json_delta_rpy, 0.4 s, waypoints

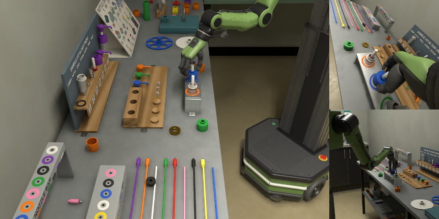R 632 -148 126, 0 -1 -100, 100 4 0, 49, tips 15 14 125, 24 79 126, 6 79 125, -10 40 65. Base. Camera 1364 784 857, -42 -66 -62, -83 55 -3

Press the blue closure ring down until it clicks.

{"arm": {"position": {"x": -2.4, "y": -0.4, "z": 16.6}, "rotation": {"roll": 0.7, "pitch": -0.2, "yaw": -1.0}, "grip": 0.52, "thumb": {"thumb_x": 0.3, "thumb_y": 0.7, "thumb_z": -0.1}, "middle": {"middle_x": 0.0, "middle_y": -0.1, "middle_z": 0.0}, "ring": {"ring_x": 0.0, "ring_y": -0.1, "ring_z": 0.4}}, "base": {"forward": -0.1, "left": 0.0, "turn_left": 0.0}}
